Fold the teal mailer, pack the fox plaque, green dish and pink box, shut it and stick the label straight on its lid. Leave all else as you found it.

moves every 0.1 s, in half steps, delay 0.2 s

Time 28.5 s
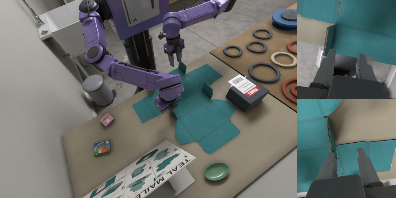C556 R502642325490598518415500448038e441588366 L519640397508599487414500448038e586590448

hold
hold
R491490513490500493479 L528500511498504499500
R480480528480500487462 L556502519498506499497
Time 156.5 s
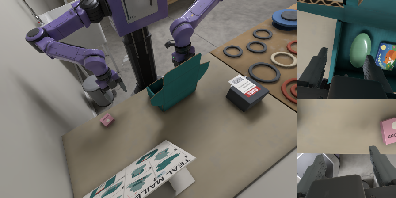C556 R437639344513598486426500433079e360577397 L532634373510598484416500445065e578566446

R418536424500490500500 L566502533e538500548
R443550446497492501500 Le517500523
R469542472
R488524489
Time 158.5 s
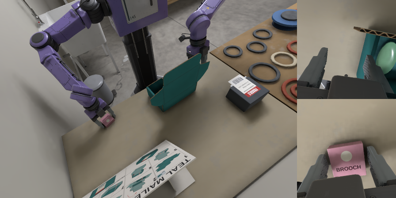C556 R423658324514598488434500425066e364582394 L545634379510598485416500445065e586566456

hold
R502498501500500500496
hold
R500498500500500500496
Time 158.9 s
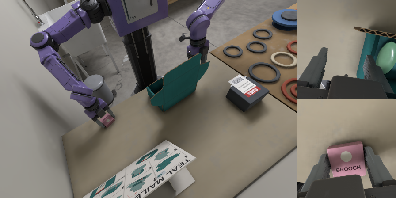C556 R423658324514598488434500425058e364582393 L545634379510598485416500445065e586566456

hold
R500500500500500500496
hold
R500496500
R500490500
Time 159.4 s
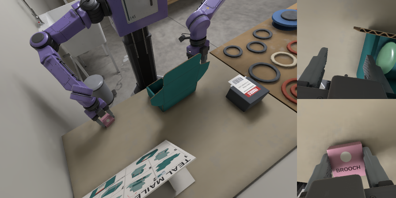C556 R424658324514598488434500425055e364582393 L545634379510598485416500445065e586566456

R500478500
R499464502
R499452502
R500446500
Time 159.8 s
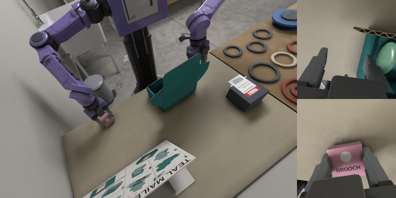C556 R424654324514598488434500425055e363581394 L545634379510598485416500445065e586566456

R502454501
hold
R500490500
hold
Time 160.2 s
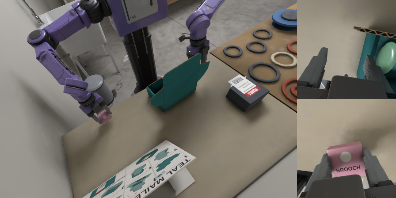C556 R424646325514598488434500425055e363579395 L545634379510598485416500445065e586566456

hold
hold
R522474510500502500500
R545448517500506500500
R573422528500508500500
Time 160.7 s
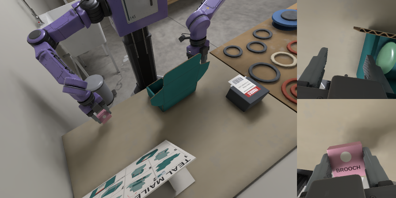C556 R424645325514598488433501425055e363579395 L545634379510598485416500445065e586566456

R588414534500510500500
R604416540500512500500e534494466
R609428543500512500500e545498458
R618450547500512500500e558504452
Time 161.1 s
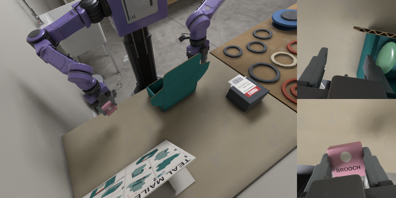C556 R439631330514598487429500430055e366577391 L545634379510598485416500445065e586566456

R624472548500510500500
R629488551500510500500
R631498552500510500500
R631506552500512500500e594500451
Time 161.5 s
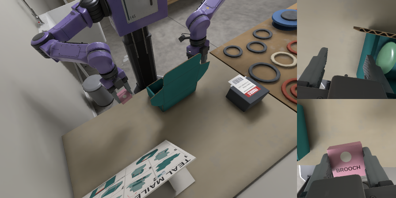C556 R461624339512598486424500435055e378577382 L545634379510598485416500445065e586566456

R629514551500512500500e601506456
R627528550501512498500e608512463
R622538547499510497500e608514472
R611546543499510497500e599516481
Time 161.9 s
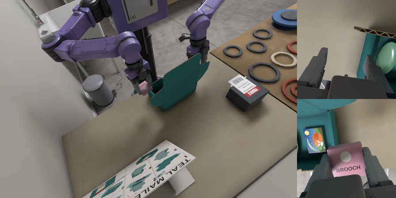C556 R484626348510598485420499441055e396578373 L545634379510598485416500445065e586566456

R591542538499508497500e581516489
R556528523e553510494
R524512511e526506498
hold
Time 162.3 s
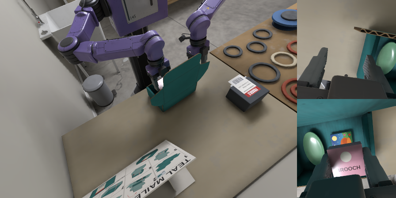C556 R501634355510598484417500445055e412580371 L545634379510598485416500445065e586566456

R498500499
hold
R500506500
R500534500
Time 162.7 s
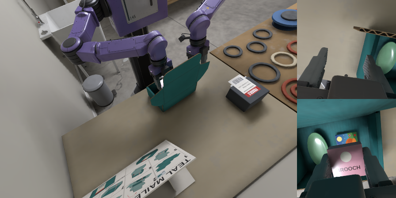C556 R501634355511598484417500445055e412581371 L545634379510598485416500445065e586566456

R497566501500502500500e503532504
R497588501e503546506
R497590501500502500500e505546507
R499572502
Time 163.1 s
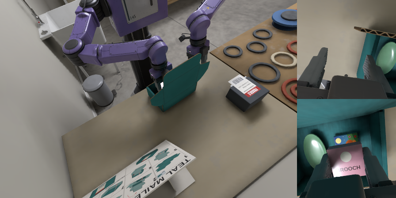C556 R501644355510598484416500446055e412585371 L545634379510598485416500445065e586566456

R499548502500500500511
R499524502
hold
hold
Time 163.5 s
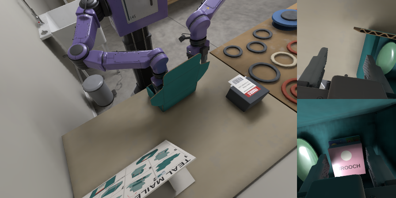C556 R501654355510598485416500446066e413590372 L545634379510598485416500445065e586566456

hold
hold
R500482500 L510492510492518502496
R500464500 L522484523482538504490
R500440500e496476495 L534476534472558505500e560528605
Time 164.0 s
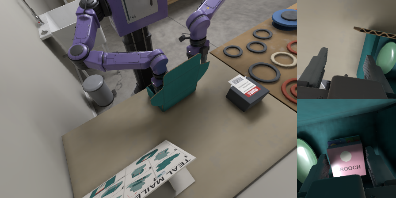C556 R501654355510598485416500446066e413589372 L545634379510598484416500446065e587566457

R501426503e496470495 L541472542467568507494e557536626
R502416501e498464495 L544466540466574509500e550536636
R502412501500500500487e498458495 L544460533465576506494e537528629
R502412496e507458495 L538452514465576506500
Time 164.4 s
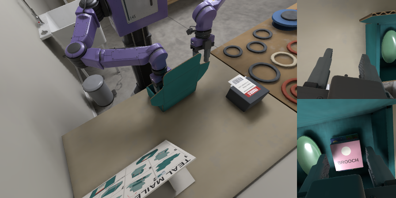C556 R501644355510598484416500446066e412584371 L551630385498594466403490479049e597572478

R503408495500500500476e509456496 L532446492465576506497
R506396492e512448495 L519446465464576508500
R509384491502500501482e514440499 L506452446464576508500
R510376490e522434501 L494458435464576508500
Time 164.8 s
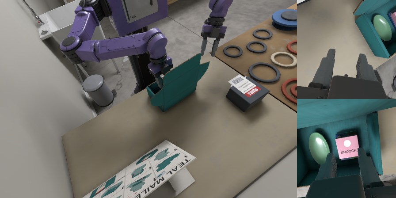C556 R502627355511598484416500446035e412576370 L557621387474585454405487528040e600575492

R511372488501500503483e525430504 L489462433464576508500
R513370489e530432507 L486468438467570507500
R515372485e533432511 L486474449470558505500
R528390474e548442512 L489484469480536503500
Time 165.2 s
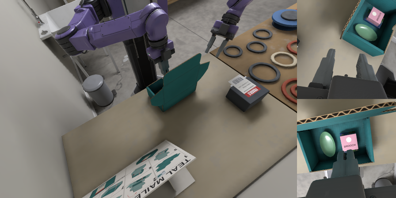C556 R503605353510598485416500446000e417564371 L557614376448573455429493570040e598579482

R541412461502500501500e567452515
R555446448e580476516 L499496497497504501500
R559474445e585492516 L500500500
R542496459
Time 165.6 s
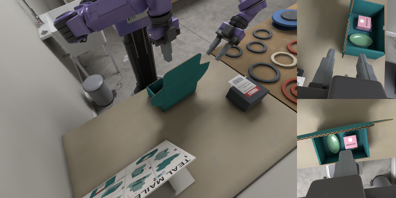C556 R509586348509599486416500446000e427555374 L555611370438567459445500584040e596581476

hold
hold
R498500499
hold
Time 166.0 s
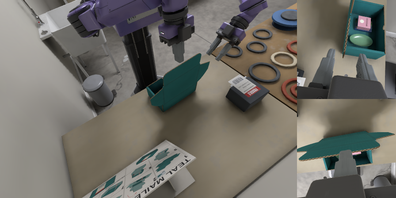C556 R516584341509599486416500446000e435555375 L555611370437567459445500584040e596581476

hold
hold
hold
R497518505
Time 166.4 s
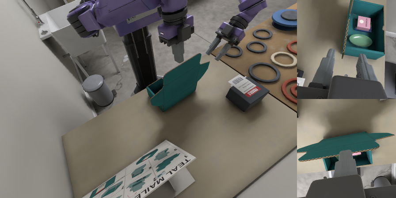C556 R516584341509599486416500446000e435555375 L555611370437567459445500584040e596581476

R495534509
R494538511
R493530512
R491518518
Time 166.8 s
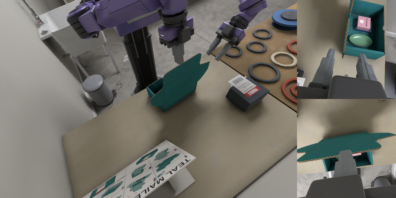C556 R515588342509599485416500446000e433557374 L555611371437567459445500584040e596581476

R485512524e476508494
R480512533e470510493
R477516538
R475526539
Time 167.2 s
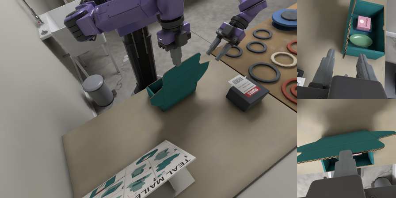C556 R513591346510598485416500446000e429558373 L555611371437567459445500584040e596581476

R474536540
R475548539
R478560536e465532493
R482570529504498502500e470536493
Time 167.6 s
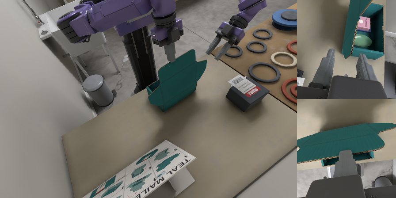C556 R508592353510598484416500446000e421558372 L555611371438567459445500584040e596581476

R485570524e476536494
R491566516e482534495
R496564507
R501556498
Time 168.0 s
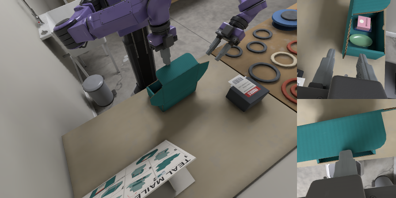C556 R505603358510598485416500445000e417565371 L555611370437567460445500584040e596581476

R502544496
R501502498
R500454500e501478503
R499414502e506456506
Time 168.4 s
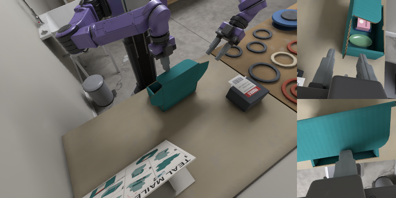C556 R505612359510598485416500445000e416568370 L555611371438567459445500584040e596581476

R499400497499498497510e508454506
R492410482498482492508e486474504
R482430461496464482506e462508500
R467442439495444475500e442536498
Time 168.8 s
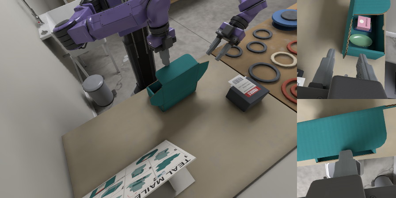C556 R505598359511598485417501444010e416561371 L555611371437567459445500584040e596581476

R457448424495432468516
R449460414492426464500
R448478411490426463509
R448500411490424463500
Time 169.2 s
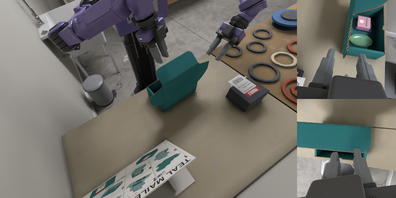C556 R499587348531595490442511419026e405568371 L555611370437567459445500584040e596581476

R451520417491424466506
R456548429492424464500e477548508
R464574444490424463500e487546507
R469592456490424463500e503542504
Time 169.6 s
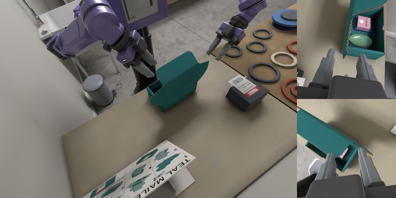C556 R490587332552585506488514402040e399578373 L555611370438567459445500584040e596581476

R473596465490426463500e523538499
R478588473490432468500
R482576479492444473500
R489550487493464483500
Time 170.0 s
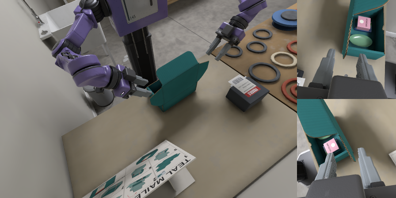C556 R484603324563572530536507407040e402585373 L555611370438567459445500584040e596581476

hold
hold
R499500502500500500500
hold
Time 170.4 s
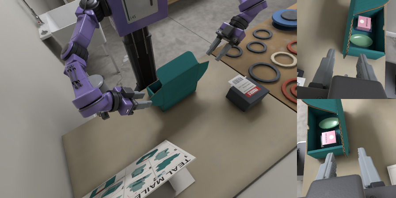C556 R483611322562567541555500416040e407586372 L555611370438567459445500584040e596581476

hold
hold
hold
R520522522499500502495 L477526488500500500496
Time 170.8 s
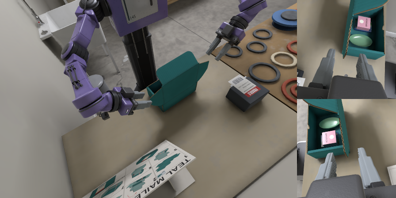C556 R483611322563567541555500416040e407586372 L555611370437567459445500584040e596581476

R538544539499500502489 L454550475501500498490
R542548541 L451554474
R530534525500498500482 L466536479500500500482
R514516512 L484516491
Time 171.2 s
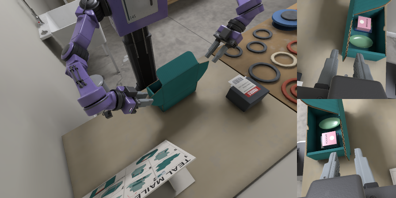C556 R487616326562567540555500416029e405590373 L550616368438567460446500584030e595583472

R506506506500500500489 L494506499498500499488
L499500502
L499502502500498500500
R501498503500508500500 L497502501500490500500
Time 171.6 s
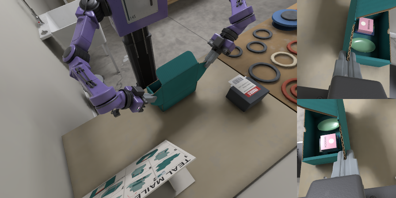C556 R489619329562567541555500416002e405591373 L547619366438567459446500584002e594584471

R499498506500520500500 L495502504500480500500
R495500513500540500500 L490502510501462498500e514490537
R491500520500556500500 L485504515501444498500e517480548
R493502526500568500500 L480504516503432499500e515476544
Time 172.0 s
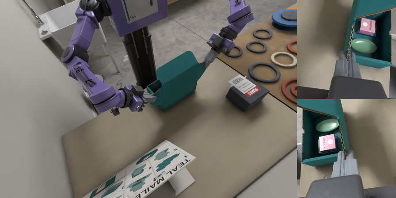C556 R489619329565568535548500412002e399592375 L547619367441567454439500579002e596583475

R495500527500574500500 L477504517503426499500
R499500527500576500500 L475504514503426499500
R502500526500574500500 L472504510502426501500e496490482
R504502527500574500500 L471504507502424501500e487512457
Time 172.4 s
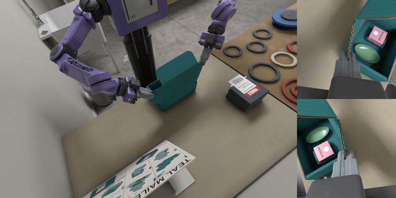C556 R488619333574567505508499400002e380590383 L544619369465567435412501548002e598578482

R508502527502578501500 L470504502502420501500
R513502527502580501500 L470504497502418501500
R518502526502584501500 L471504491500414500500
R522502523502584501500 L470504488500414500500e429502371
